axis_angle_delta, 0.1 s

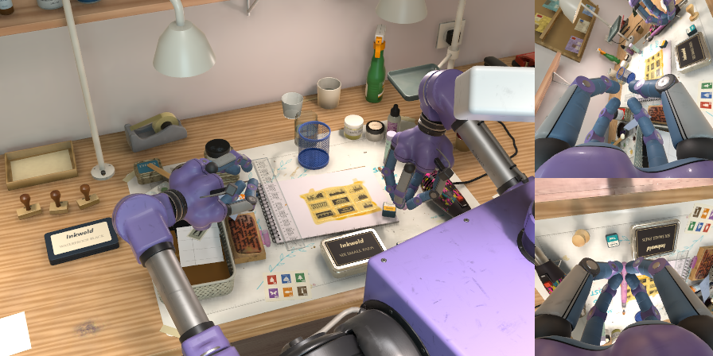R 572 -329 892, 1 23 -97, 90 42 11, 12, tips 0 -16 179, 17 1 178, 1 16 179, -16 -1 178. L 680 11 1029, 31 -91 -28, -95 -27 -17, 27, tips 0 24 177, 22 0 177, 0 -22 177, -22 0 177. Camera -270 502 1946, 66 -38 -65, -51 -86 -1

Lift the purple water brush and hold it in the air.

right position: 0.1 4.2 1.5; rotation: 1.00 -0.05 0.05 10.0; gripper: 0.0; thumb: 0.0 0.8 -0.4; index: -1.0 -0.5 -0.6; middle: -0.3 -1.1 -0.6; ring: 1.0 0.4 -0.5
left position: -1.2 0.0 -1.4; rotation: -0.67 -0.59 -0.45 8.8; gripper: 2.8; thumb: 0.0 0.0 0.0; index: -0.1 0.0 0.0; middle: 0.0 0.1 0.0; ring: 0.1 0.0 0.0
